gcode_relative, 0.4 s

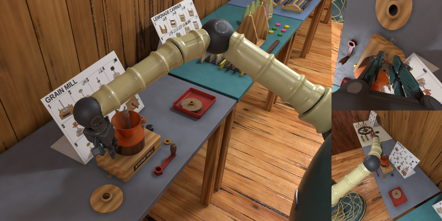R 819 0 144, 2 -31 -95, 100 6 0, 26. Base. Camera 398 615 903, 25 -73 -63, -95 -33 0

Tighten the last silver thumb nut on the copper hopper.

G91 G1 X14.6 Y-5.2 Z-0.1 A-0.3 B-0.2 C-43.1 S0.3
